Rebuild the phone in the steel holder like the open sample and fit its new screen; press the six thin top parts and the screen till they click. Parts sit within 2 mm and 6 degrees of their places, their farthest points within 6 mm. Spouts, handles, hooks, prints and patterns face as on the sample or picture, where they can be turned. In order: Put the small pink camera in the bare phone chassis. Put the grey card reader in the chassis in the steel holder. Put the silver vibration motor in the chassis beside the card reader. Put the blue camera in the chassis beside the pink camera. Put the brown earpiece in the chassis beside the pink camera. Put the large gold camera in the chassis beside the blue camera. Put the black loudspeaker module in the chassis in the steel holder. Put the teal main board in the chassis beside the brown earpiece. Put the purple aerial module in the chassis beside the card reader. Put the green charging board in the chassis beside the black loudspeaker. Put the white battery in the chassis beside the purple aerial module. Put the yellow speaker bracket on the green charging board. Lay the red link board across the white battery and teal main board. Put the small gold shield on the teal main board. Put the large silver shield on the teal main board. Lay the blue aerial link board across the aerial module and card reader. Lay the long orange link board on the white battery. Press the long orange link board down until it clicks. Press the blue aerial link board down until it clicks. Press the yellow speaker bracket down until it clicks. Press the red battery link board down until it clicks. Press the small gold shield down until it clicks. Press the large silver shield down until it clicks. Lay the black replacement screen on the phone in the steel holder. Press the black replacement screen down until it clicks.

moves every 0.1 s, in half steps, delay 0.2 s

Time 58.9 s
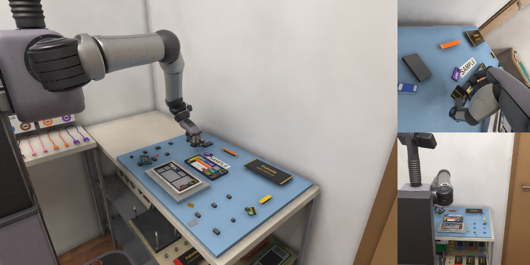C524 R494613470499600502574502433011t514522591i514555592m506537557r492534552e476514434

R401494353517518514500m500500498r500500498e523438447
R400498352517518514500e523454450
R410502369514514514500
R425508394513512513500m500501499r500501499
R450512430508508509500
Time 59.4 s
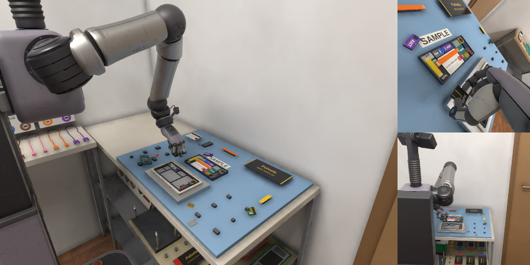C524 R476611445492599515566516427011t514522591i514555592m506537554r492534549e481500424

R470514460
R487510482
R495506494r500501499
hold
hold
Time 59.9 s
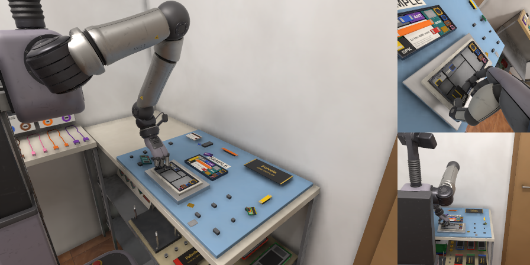C524 R466613430488597521561524425012t514522591i514555592m506538553r492535548e484500420

hold
R497502500505500491500
R497506500510500484500
R497510500
R497512500506500492500
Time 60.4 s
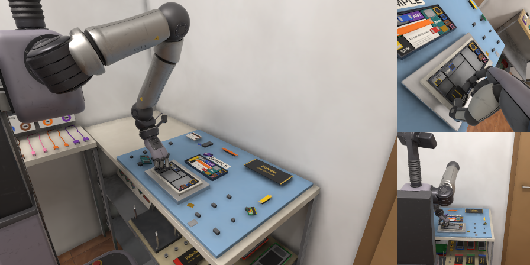C524 R466614430490597522562524425012t514522591i514555592m506538553r492536547e484500421

R498510501
R498508501
hold
hold
hold
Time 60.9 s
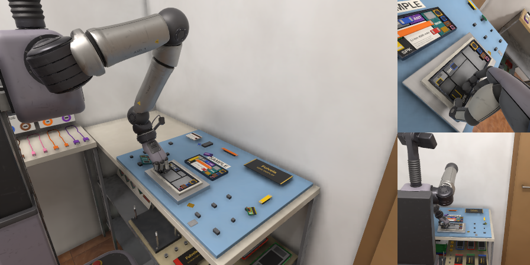C524 R466616430494596526563524426012t514522591i514555592m506538553r492536547e483503423

R500500500t500505498i501494498
R500502500t500502499i500498499
Rt500499500i500501500
Rt500497500i500502500
Ri500503500
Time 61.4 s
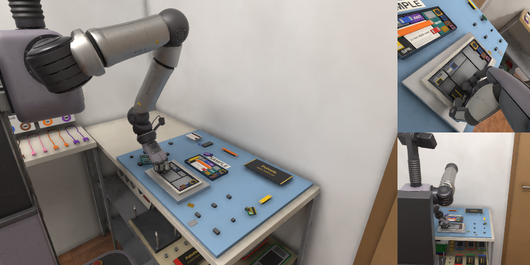C524 R466616430494596526563524426012t514522591i514555592m506538553r492536547e483503423

Rt500499500i500504500m500499503r500499502
R498496501i500502500m500499506r500499504
R498492501m500499506r500498505
R498486501m500500505r500499505
R499484498m500500504r500500505
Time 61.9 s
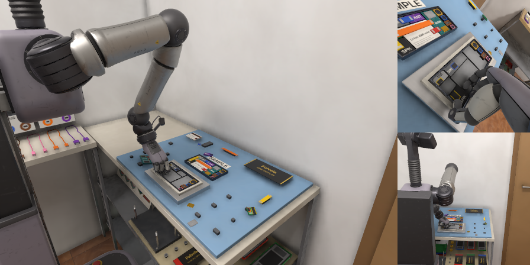C524 R466616430494596526563524426015t514520591i514559592m506537557r492535550e483504423

R499486498
R498488501r500500502
hold
R498496501
hold
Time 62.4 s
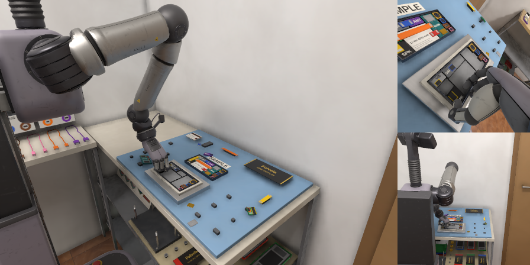C524 R466613430494596526563524426015t514520591i514558592m506537562r492534555e483501423

hold
R495492504499494498500t499493499i499508499
R490486513497484497500t497489500i498511499
R477482535492460494500t498490500
R461484556488432492500
R446490579484406493500t501498500
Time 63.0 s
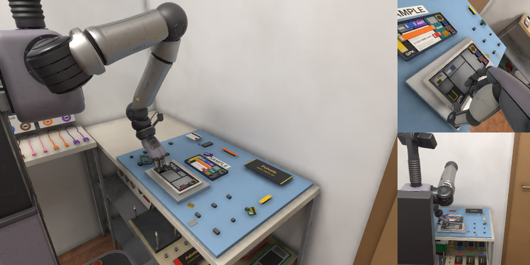C524 R465612431494597525567522429026t512513591i513566591m506537562r492534555e482500423

R435496593482386494500
R431502602482376500500e444508552
R431510599484376503500e480524527
R439524587488390507500e499536514
R452534571492410509500e512548505
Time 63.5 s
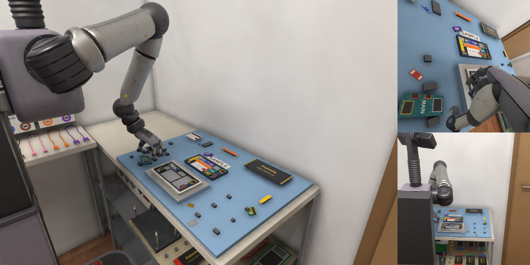C524 R454611448486599505598514489031t513509591i513569591m506537562r492534555e469499436

R467538548496438508500e515544503
R480532527497464505500e510540502
R491522510500484503500e507522502
hold
hold
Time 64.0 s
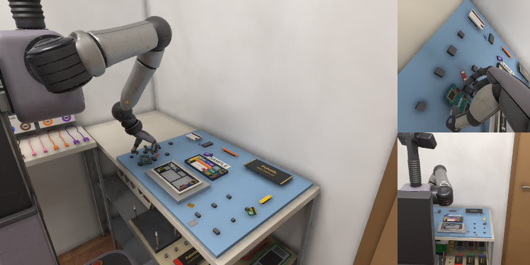C524 R446617459482598492590520538031t513509591i513569591m506537562r492534555e470507438

R500500500
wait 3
R497506500t500503499i500496500
R496512498502502499500t500505499i500495500
R496514498
R497510500t501505500i501495500
